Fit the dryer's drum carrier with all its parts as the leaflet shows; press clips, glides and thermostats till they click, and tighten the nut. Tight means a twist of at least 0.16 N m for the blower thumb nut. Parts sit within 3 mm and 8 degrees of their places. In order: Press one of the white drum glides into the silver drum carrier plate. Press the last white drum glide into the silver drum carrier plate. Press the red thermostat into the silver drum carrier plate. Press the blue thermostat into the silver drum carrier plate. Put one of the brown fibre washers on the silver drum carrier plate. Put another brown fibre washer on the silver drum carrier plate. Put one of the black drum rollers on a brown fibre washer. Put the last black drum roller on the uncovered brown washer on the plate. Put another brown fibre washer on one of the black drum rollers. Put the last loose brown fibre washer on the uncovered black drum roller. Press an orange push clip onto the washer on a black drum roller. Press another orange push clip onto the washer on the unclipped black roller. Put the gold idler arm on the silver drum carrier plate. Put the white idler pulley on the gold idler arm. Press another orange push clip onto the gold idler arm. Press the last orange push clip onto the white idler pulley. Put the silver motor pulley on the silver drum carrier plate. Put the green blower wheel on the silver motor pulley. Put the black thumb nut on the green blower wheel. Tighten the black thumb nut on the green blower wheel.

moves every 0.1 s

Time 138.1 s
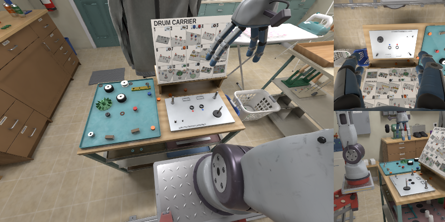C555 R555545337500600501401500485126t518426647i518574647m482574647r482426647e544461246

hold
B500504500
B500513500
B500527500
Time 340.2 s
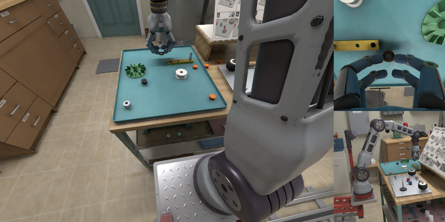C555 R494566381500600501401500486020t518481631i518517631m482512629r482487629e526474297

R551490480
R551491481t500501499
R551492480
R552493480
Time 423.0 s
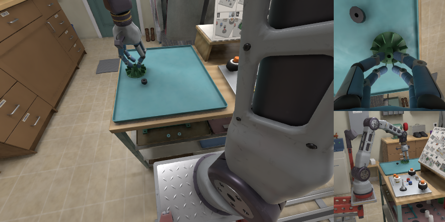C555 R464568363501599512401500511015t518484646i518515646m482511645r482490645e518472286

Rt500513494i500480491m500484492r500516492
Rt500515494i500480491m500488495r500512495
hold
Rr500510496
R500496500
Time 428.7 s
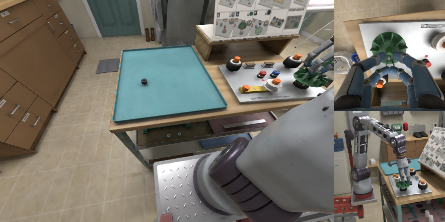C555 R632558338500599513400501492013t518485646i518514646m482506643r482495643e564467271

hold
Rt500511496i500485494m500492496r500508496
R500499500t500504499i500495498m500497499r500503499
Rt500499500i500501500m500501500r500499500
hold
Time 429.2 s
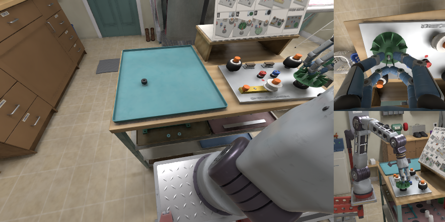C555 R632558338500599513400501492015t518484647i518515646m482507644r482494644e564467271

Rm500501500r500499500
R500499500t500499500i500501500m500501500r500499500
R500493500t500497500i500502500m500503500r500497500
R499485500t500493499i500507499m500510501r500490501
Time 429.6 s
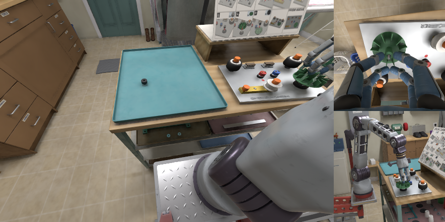C555 R632557338500599513400501492019t518482647i518517647m482509644r482492644e564467271

R495476500t500492500i500509500m500514502r500485502
R487474501t500495500m500513502r500486502
R470482501m500509502r500491502
R454494502499499500500r500495501
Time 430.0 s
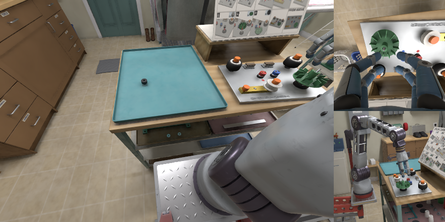C555 R626549338500599513400501492034t518475647i518525646m482523646r482477646e559466268

R445501502
R443505502498499501500
R443506501m500501500
R443506502499499500500
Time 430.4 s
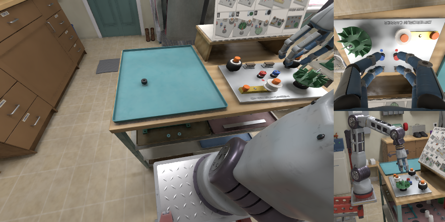C555 R604550338500599511400501491035t518475647i518525647m482525647r482475646e548464260

R443505502499499500500r500499500
R443506502
R443506502498499501500
R443506502
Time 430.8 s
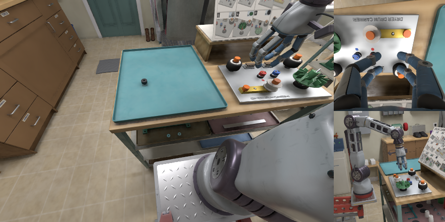C555 R580552339500600509401501490035t518475647i518525647m482525647r482475646e542463252

R443506502498499501500
R442505502
R442506502499499501500
R443506502499499500500
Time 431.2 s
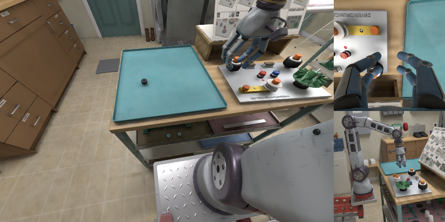C555 R560554340500600507401501489035t518475647i518525647m482525647r482474646e542464247

R443506502
R443506502499499501500
R443506502498499501500
R442506503498499501500
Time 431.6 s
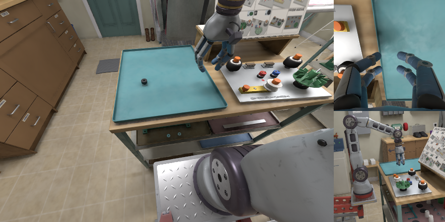C555 R534557340501600505401502488035t518475647i518525647m482525647r482474646e543463249

R442506503
R443506503499499501500
R443506503498499501500
R442506503
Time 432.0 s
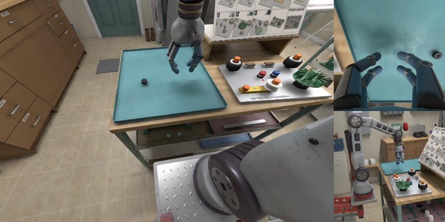C555 R511560341501600503401502487035t518475647i518525647m482525647r482474646e541463257

R442506503499499501500
R442506503499499501500
R444506503498499501500
R448506503
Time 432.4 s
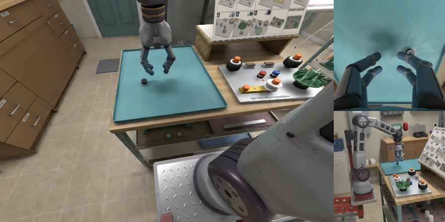C555 R488562342501600501401501485035t518475647i518525647m482525647r482474646e534465267

R459505502
R471504502
R485502501
hold
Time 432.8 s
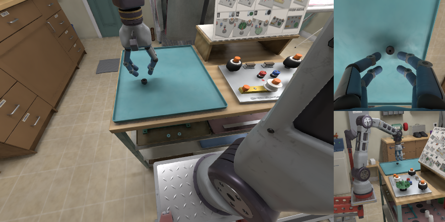C555 R475563342501600501401501485035t518475647i518525647m482525647r482474646e528466273

hold
R500500500
hold
R500500500499502500500
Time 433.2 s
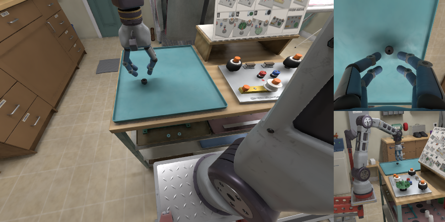C555 R475563342500600501401500485035t518475647i518525647m482525647r482474646e528466273

R501501500499505500500
R502503500500509500500
R502504500500512500500
R502505500500511500500
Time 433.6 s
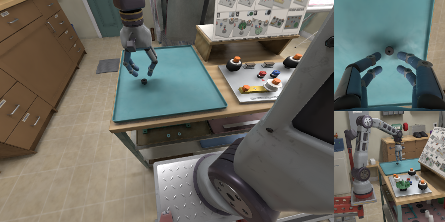C555 R475565342500600500400500498035t518475647i518525647m482525647r482474646e528466273

R501507500500509500500
R501509500
R500512500500502500500
R500513500
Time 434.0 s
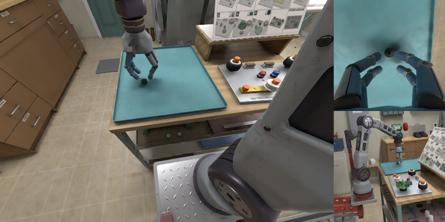C555 R475569342500600500400500505035t518475647i518525647m482525647r482474646e527467274

R500513500
R500510500
R500505500
hold
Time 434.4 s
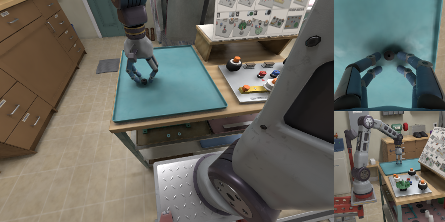C555 R475572342500600500400500505035t518475647i518525647m482525647r482474646e526467276

hold
Rt500502500i500498500m500498500r500501500
Rt500505500i500495500m500495500r500505500
Rt500505500i500492500m500492500r500508500
Rt500505500i500495500m500495500r500506500
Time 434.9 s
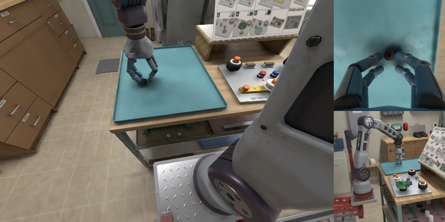C555 R475572342500600500400500505025t518479647i518520647m482520647r482480646e526467275

Rt500505500i500495500m500495500r500504500
R500501500t500502500i500499500m500496500r500504500
Rt500507497i500487495m500489496r500511496
Rt500515493i500475489m500478490r500522490
